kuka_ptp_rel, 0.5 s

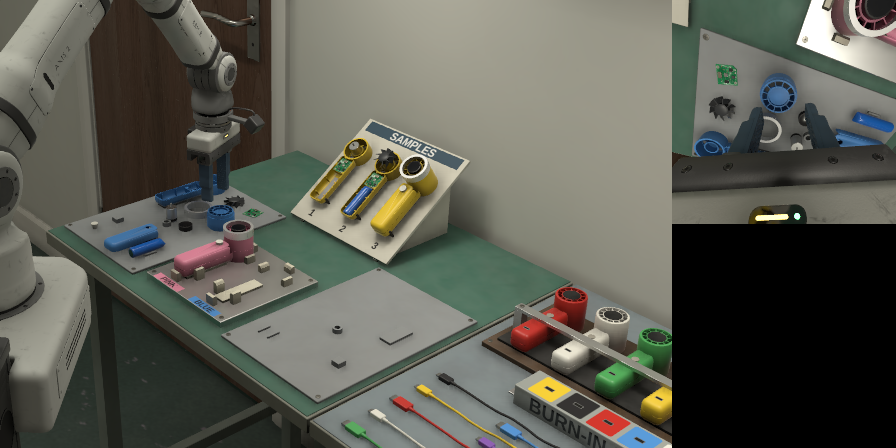R joints 26 50 89 0 40 89, 602 -259 78, 0 0 -100, -91 41 0, 46. Torso joints 550. Base. Camera -1230 -451 942, 89 -1 -45, 0 -100 2

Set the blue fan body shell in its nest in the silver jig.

PTP_REL {A1 -5.38, A2 8.46, A3 -15.92, A4 0.11, A5 7.57, A6 -35.31}
